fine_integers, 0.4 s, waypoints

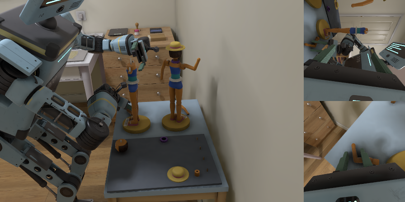R 395 157 16, 46 53 -71, 77 -63 2, 36. L 442 271 243, -12 -99 -6, -22 -4 97, 110. Base. Camera 595 -1066 741, -6 87 -49, 100 4 -5
39493,15694,1611,-23958,-11472,-9923,3601,44208,27067,24285,16120,-2729,791,11000,0,0,0

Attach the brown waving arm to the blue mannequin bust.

39527,15715,1632,-23968,-11464,-9907,2801,44200,27059,24263,16119,-2726,789,11000,-3,-1,0
